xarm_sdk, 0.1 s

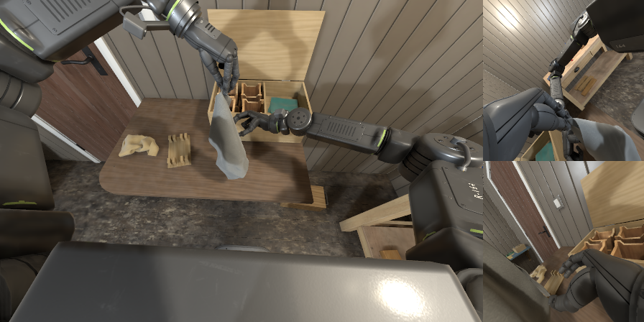R 502 42 215, -37 84 -40, 91 41 0, 38, tips 13 14 105, 20 65 105, 6 65 105, -8 34 55, -18 33 50. L 441 56 403, -2 -10 -99, 20 97 -11, 0, tips 10 -37 105, 19 -41 105, 4 -43 107, -9 -36 47, -18 -35 43. Base. Head 3 57. Camera 124 4 613, 54 3 -84, 5 -100 0
right.set_servo_cartesian([501.9, 42.0, 214.8, -179.8, -66.2, 113.8])
right.set_gripper_position(406)
right.move_thumb(13.1, 14.3, 104.5)
right.move_index(19.7, 65.3, 105.2)
right.move_middle(5.6, 65.5, 105.0)
right.move_ring(-8.4, 33.9, 55.3)
right.move_little(-17.7, 33.3, 49.8)
left.set_servo_cartesian([440.8, 56.2, 402.7, -173.9, -0.2, 168.1])
left.set_gripper_position(0)
left.move_thumb(10.2, -37.1, 105.0)
left.move_index(19.0, -41.5, 105.3)
left.move_middle(4.2, -42.9, 107.3)
left.move_ring(-8.8, -35.9, 46.7)
left.move_little(-18.4, -35.2, 42.5)
base.move(0.0, 0.0, 0.0)
head.move(2.9, 57.4)

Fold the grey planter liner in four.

right.set_servo_cartesian([495.9, 46.7, 216.0, -179.7, -66.2, 113.7])
right.set_gripper_position(364)
right.move_thumb(13.1, 17.3, 104.5)
right.move_index(19.8, 63.6, 105.2)
right.move_middle(5.6, 63.9, 105.0)
right.move_little(-17.5, 33.3, 49.9)
left.move_thumb(14.9, -58.7, 96.6)
left.move_index(16.6, -30.6, 100.7)
left.move_middle(4.3, -30.9, 100.3)
left.move_ring(-9.0, -36.1, 46.5)
left.move_little(-17.8, -34.4, 43.3)
base.move(0.0, 0.2, 0.0)
